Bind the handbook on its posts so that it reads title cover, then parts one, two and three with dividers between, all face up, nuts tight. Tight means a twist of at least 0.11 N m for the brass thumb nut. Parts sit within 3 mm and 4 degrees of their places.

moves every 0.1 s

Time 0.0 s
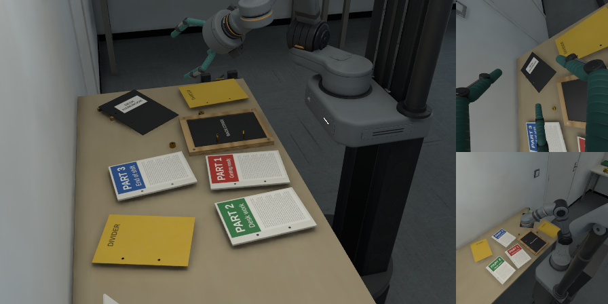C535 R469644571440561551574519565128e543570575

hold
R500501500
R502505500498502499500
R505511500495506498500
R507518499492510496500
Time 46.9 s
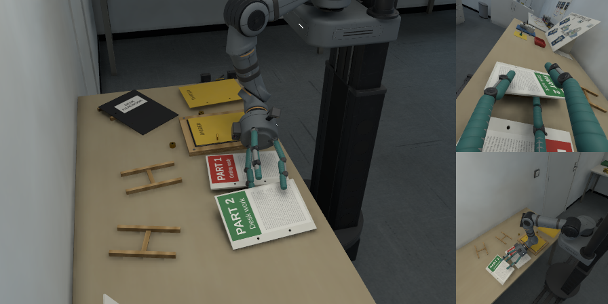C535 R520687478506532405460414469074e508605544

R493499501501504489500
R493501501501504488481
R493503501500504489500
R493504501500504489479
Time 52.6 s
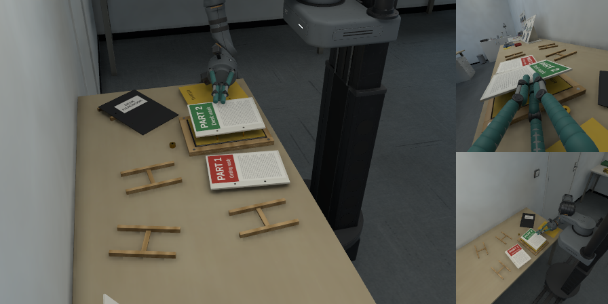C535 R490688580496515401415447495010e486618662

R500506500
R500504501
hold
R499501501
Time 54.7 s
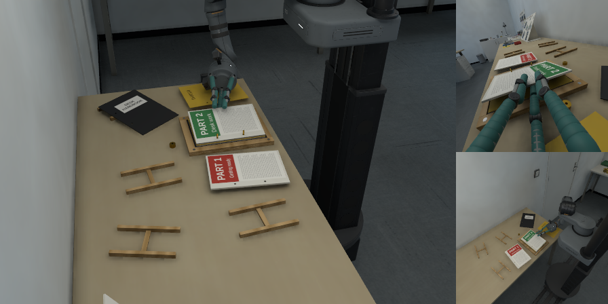C535 R490692580496516401415448495023e487622661

R499495501508500499523
R499494503510500500500
R498495506511500500520
R497494509512500499500
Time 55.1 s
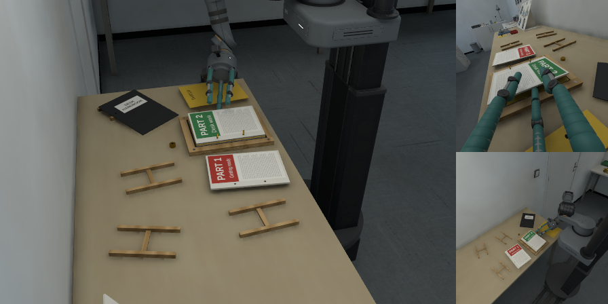C535 R489690582496532405414450487052e486610661

R496492510513499499519
R496488508514499500500
R496483505515500500523
R497478501514500499500
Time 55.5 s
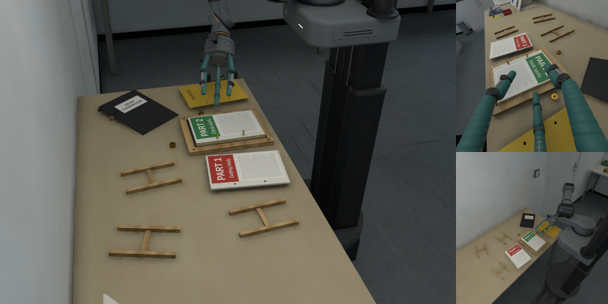C535 R487683585496552415414455476078e485589656

R499475498513499499520
R499476494512499499500
R499480490510500499500
R500489493505500500500
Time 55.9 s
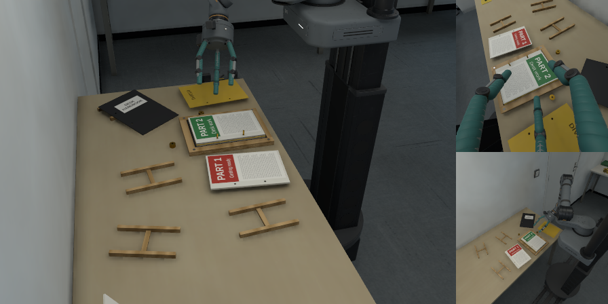C535 R487674582497567426414461468094e487566641

hold
hold
hold
R501504512502496505506
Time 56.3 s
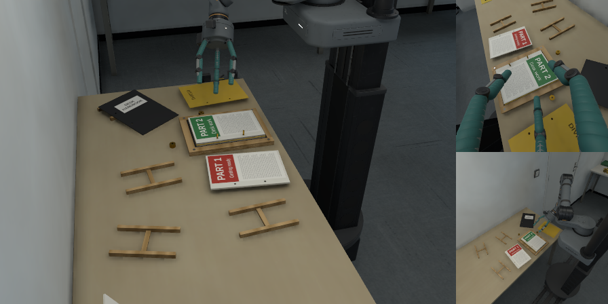C535 R487674583497567425414460468094e487565640

R502508525505493510513
R502510533506492512500
R501511536506491513513
R501511534506491513500
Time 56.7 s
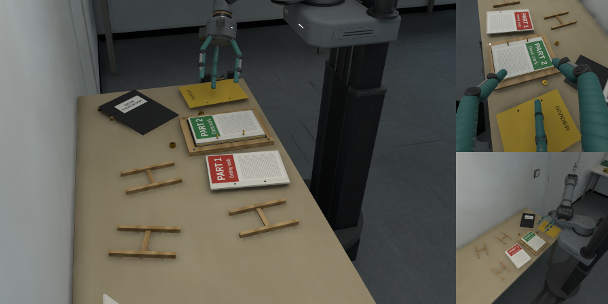C535 R488678598492572431429448453113e493566648

R501511534507491513510
R502510534507491513500
R502510534507492512509
R501511535507492512500
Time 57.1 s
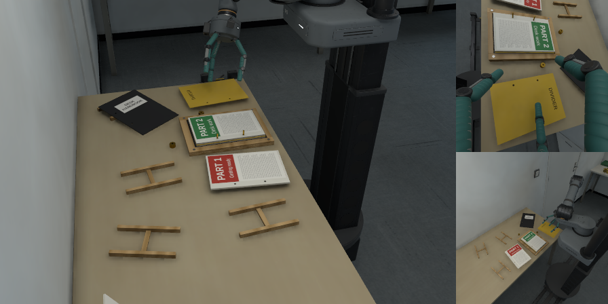C535 R488683613486576437447441440126e500567656

R501511534506491513500
R502510533506491513500
R502510534506492512500
R501509530505494509500
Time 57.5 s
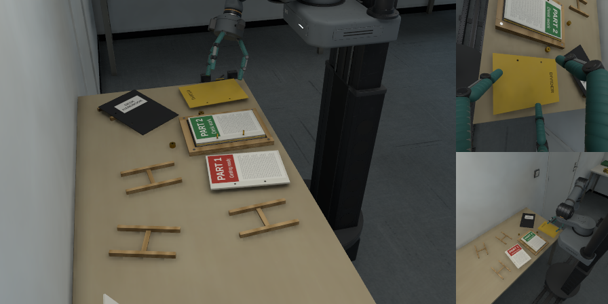C535 R489687628479578441468438429126e507570664

R501508525504496506500
R501505514
R500501505
R499499500501500500500
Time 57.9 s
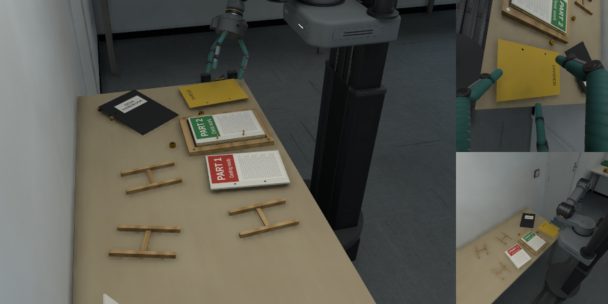C535 R489689633478579442472438426126e509572668

hold
hold
hold
hold
R499509501
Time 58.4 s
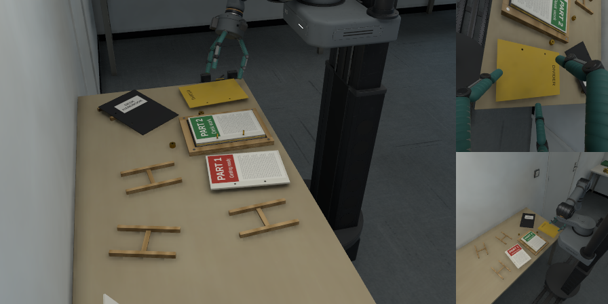C535 R489689633478579443472439426126e509572667

R498518501499500500500
R499517501498501500500
R500512502
R500508501499500501500
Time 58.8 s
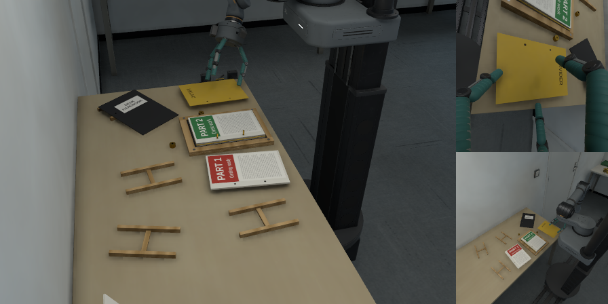C535 R489696633477578441472437428126e508579670

R501505499499498502500
R500503499499498502500
R500501500
hold
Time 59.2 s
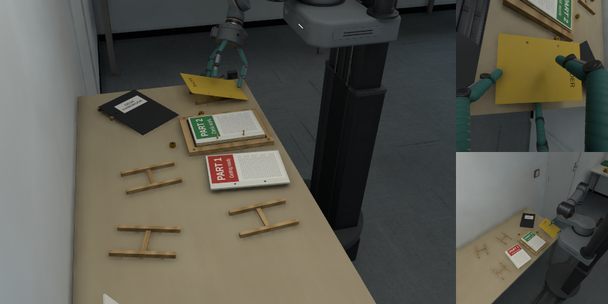C535 R489697633477576439474435428126e509582671

hold
hold
R500499499495496502500
R501497498490492504500
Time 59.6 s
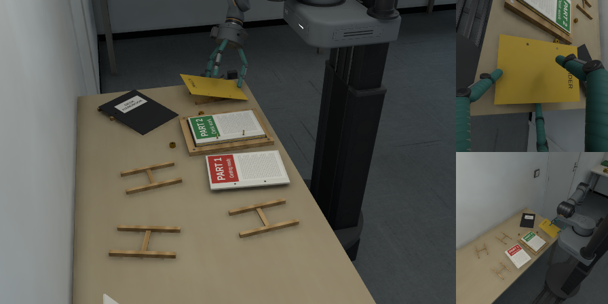C535 R489696632478573435479431430126e508583673

R502497499488491505500
R502497499488492505500
R502497499487492504500
R502497500487493504500
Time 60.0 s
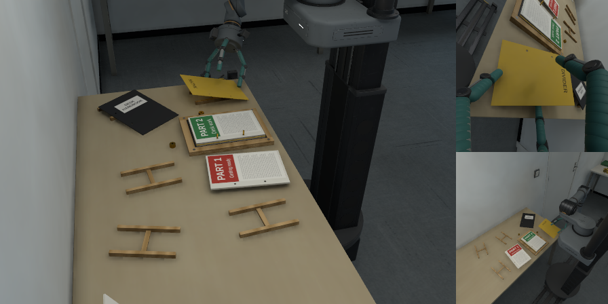C535 R490695632484557420492418443126e506592682

R502498501486493503500
R502498501486493503500
R501498501486494503500
R501497501487495502497
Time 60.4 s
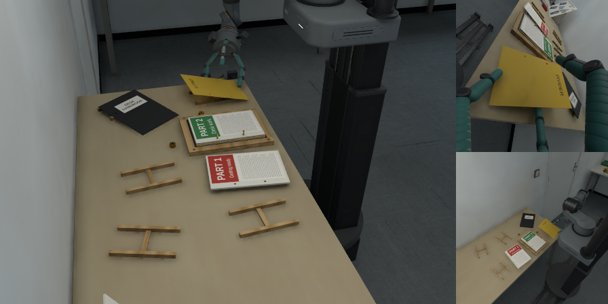C535 R491694633491538408500408462126e503606689

R498494501489499496500
R495492501492504489484
R492492502494505487500
R491494504494504488478
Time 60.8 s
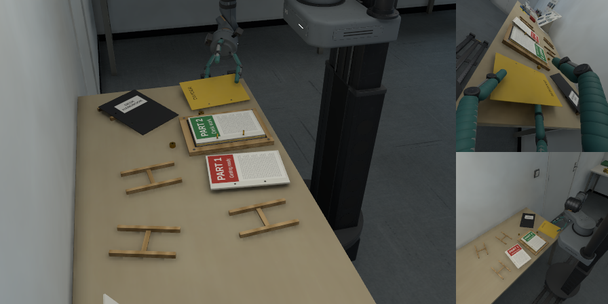C535 R488690633492528404484405474108e501612691

R490496505494504489500
R491497505494504489481
R491497504495504489500
R491499504497503488478
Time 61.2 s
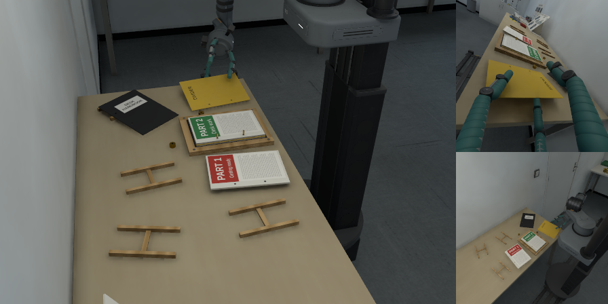C535 R484689636492521403466408483082e499617692

R491500503498503488500
R492501502499503488480
R493502502499503488500
R493503502499503488477
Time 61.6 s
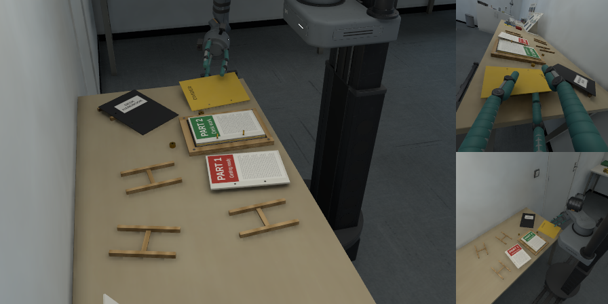C535 R481690637492521402448415486057e497619691

R493504502499503488500
R493504502499503488480
R494505502499503488500
R495506502499503488479
